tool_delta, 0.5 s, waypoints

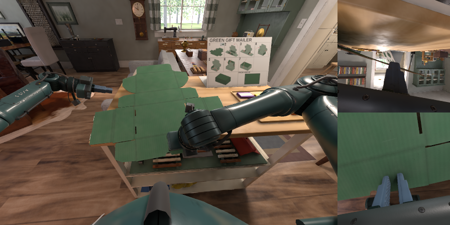R 45 351 242, -8 89 44, 98 0 18, 16. L -291 270 495, 87 37 34, -31 -14 94, 0. Base. Camera 1202, 0 64 77, 100 0 0

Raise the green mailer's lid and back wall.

R500500502500498500499 L520522518502485487501 B500499500
